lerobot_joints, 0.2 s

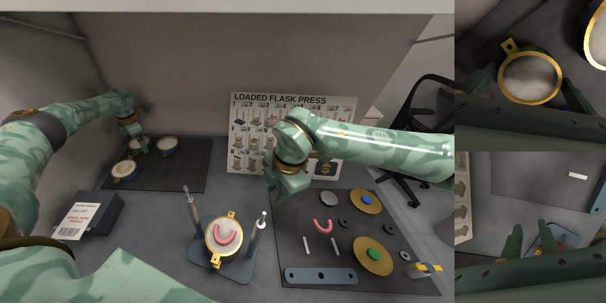R joints 94 12 -95 101 -125 103 101, 403 4 133, 0 -1 -100, -70 -71 1, 27. L joints 75 60 -84 45 116 -88 -14, 487 599 28, -1 1 -100, -42 -91 -1, 108. Torso joints 360. Base. Camera 133 32 538, 64 27 -72, 39 -92 0
{"right_j1.pos": 94.2, "right_j2.pos": 12.4, "right_j3.pos": -95.1, "right_j4.pos": 100.9, "right_j5.pos": -124.7, "right_j6.pos": 103.3, "right_j7.pos": 101.1, "right_grip.pos": 25, "left_j1.pos": 74.6, "left_j2.pos": 59.7, "left_j3.pos": -83.6, "left_j4.pos": 45.4, "left_j5.pos": 116.2, "left_j6.pos": -88.2, "left_j7.pos": -13.9, "left_grip.pos": 98, "t1.pos": 359.6, "forward.pos": 0.0, "left.pos": 0.0, "turn_left.pos": 0.0}

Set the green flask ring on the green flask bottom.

{"right_j1.pos": 94.2, "right_j2.pos": 12.4, "right_j3.pos": -95.1, "right_j4.pos": 100.9, "right_j5.pos": -124.7, "right_j6.pos": 103.3, "right_j7.pos": 101.1, "right_grip.pos": 25, "left_j1.pos": 74.6, "left_j2.pos": 59.6, "left_j3.pos": -83.8, "left_j4.pos": 45.2, "left_j5.pos": 116.2, "left_j6.pos": -88.0, "left_j7.pos": -14.1, "left_grip.pos": 98, "t1.pos": 359.6, "forward.pos": 0.1, "left.pos": 0.2, "turn_left.pos": 0.0}
